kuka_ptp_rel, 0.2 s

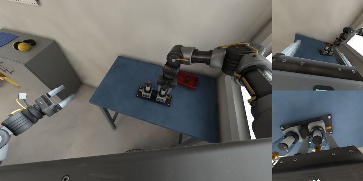R joints 77 28 -102 85 -71 -9 -10, 534 -233 110, 0 0 -100, -40 -92 0, 52. L joints -14 34 20 119 -48 10 -124, 459 304 283, 71 -70 -7, -67 -70 24, 110. Torso joints 872. Camera 121 -6 755, 55 -5 -83, -9 -100 0

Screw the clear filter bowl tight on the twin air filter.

R: PTP_REL {A1 -0.94, A2 0.19, A3 1.55, A4 0.12, A5 -0.80, A6 -1.36, A7 23.57}
R: GRIP(42.4)
L: PTP_REL {A1 0.01, A2 -0.04, A3 -0.07, A4 -0.11, A5 0.00, A6 0.01, A7 -0.13}
